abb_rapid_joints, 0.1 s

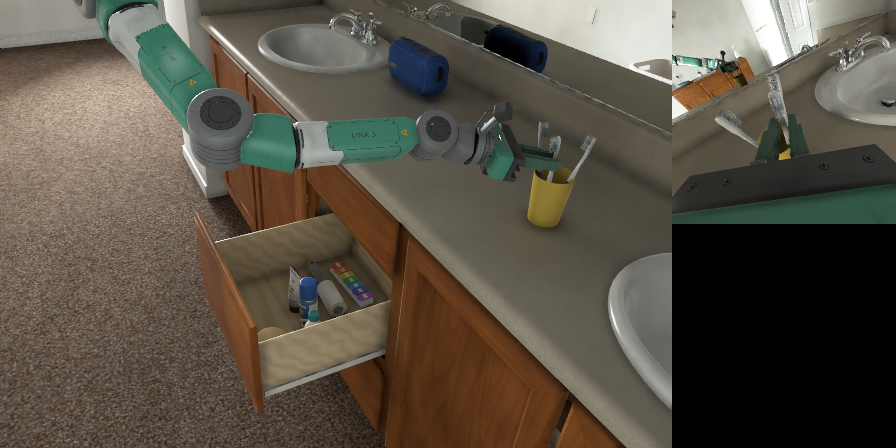R joints -10 60 -79 69 13 -15 54, 491 621 625, 39 90 -21, 90 -42 -12, 13. Torso joints 261. Base. Camera 1105 -117 1085, -73 38 -56, 45 89 2
MoveAbsJ [-10.5,59.5,-79.2,69.5,12.7,-15.4,53.8], vmax, fine, tool0;
g_MoveTo 13.2;
Set_torso [260.6];
Set_base [0.0,0.0,0.0];

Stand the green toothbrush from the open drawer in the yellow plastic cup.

g_MoveTo 28.8;
Set_base [-0.1,0.0,0.0];
